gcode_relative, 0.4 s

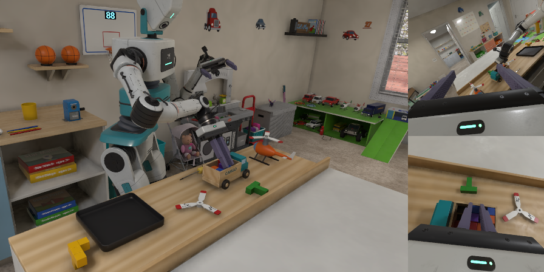R 477 -288 87, 54 -34 -77, -55 -84 -1, 22. L 379 172 373, 48 -87 -11, -84 -42 -33, 128. Base. Camera 547 -1340 574, -15 93 -34, 98 18 6

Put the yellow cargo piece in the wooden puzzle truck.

T1 G91 G1 X0.0 Y0.1 Z5.0 A0.0 B0.0 C0.0 S36.8
